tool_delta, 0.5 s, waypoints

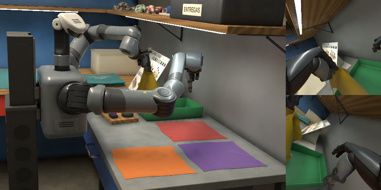R 252 368 1753, 11 93 36, 11 -38 92, 78, tips 17 -1 123, 28 94 125, 6 94 125, -13 40 67. L 41 315 1794, 34 89 30, -15 37 -92, 0, tips 14 -44 119, 23 -46 123, 6 -59 121, -14 -43 56. Base. Camera 549, 1 24 97, 100 -5 0

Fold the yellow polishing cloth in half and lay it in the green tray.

R479427472507514515501t500500500i500500500m500500500r500500499 L514525472498499513500t507484492i499515492m500504498r500500500 B500500500
